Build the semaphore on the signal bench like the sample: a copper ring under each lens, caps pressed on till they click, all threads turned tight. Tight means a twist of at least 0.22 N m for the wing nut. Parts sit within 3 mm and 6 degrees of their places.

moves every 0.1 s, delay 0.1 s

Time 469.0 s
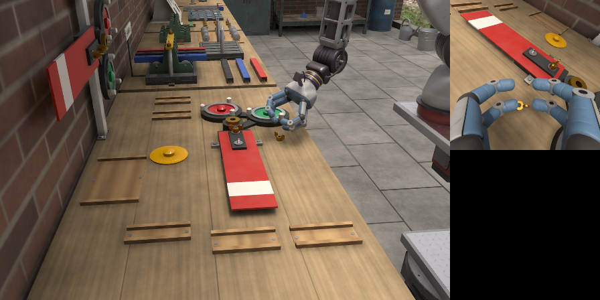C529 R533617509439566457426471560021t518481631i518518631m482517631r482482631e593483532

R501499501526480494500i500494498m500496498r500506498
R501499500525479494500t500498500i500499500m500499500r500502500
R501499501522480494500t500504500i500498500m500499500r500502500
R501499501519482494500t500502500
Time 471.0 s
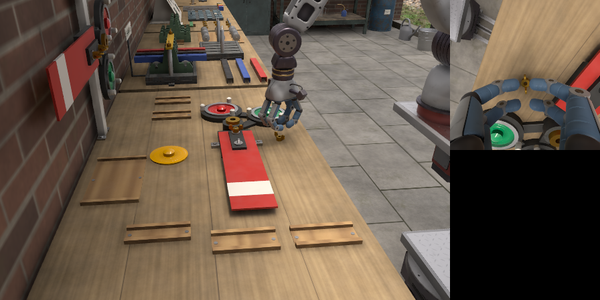C529 R536621511500600500418500443014t518485631i518515631m482514631r482485631e593483515

R499522499500497500500t500502500i500498500m500498500r500502500
R500525499500497500500t500505500i500495500m500495500r500505500
R500517500t500505500m500495500r500505500
R500510500t500504500i500495500m500495500r500505500
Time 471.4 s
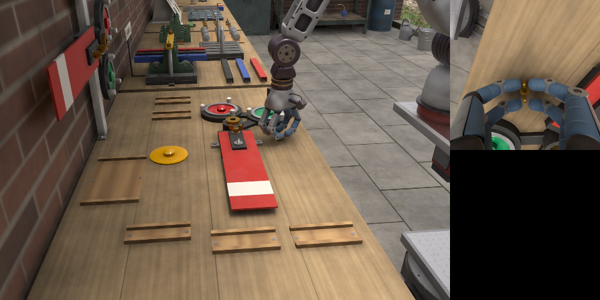C529 R536629511500600500420500440006t518489631i518511631m482511631r482489631e587487514

Rt500504500i500495500m500495500r500505500
Rt500504500i500495500m500495500r500505500
Rt500500499i500498499m500498499r500502499
Rt500502497i500494496m500494496r500506496
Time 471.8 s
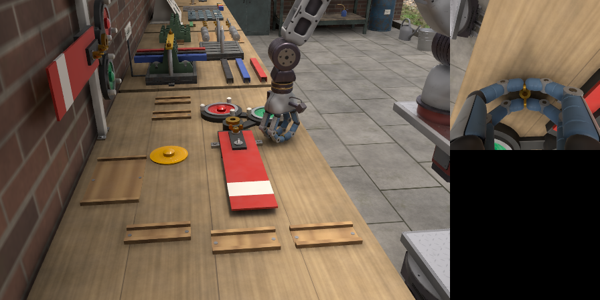C529 R536630511500600500420500440001t518491631i518508632m482508632r482492632e587488514

Rt500505495i500490493m500490493r500510493
R500499500t500507495i500490493m500489492r500511492
R499492500500499500500t500506496i500491494r500511493
R498483499500496500500
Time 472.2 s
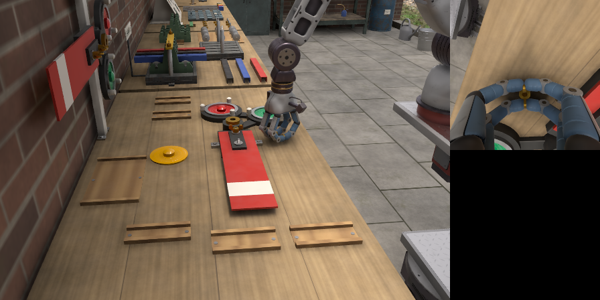C529 R536629511500600500420500439000t518492630i518507630m482507630r482492630e587487514

R495475496500487500500
R491473492499479500500
R487477490499472500500
R486484489500468500500
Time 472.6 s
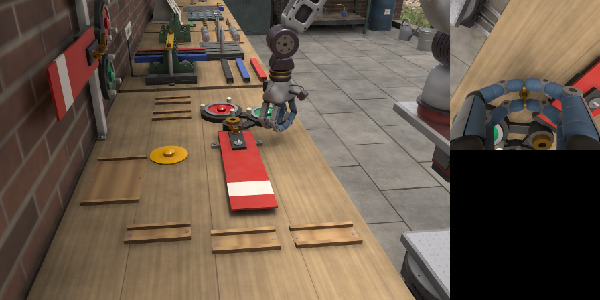C529 R533619509500600500439499421000t518492630i518507630m482507630r482492630e592483513

R486490488500466500500
R486494487500466500500
R485496488500466500500
R485497488500466500500
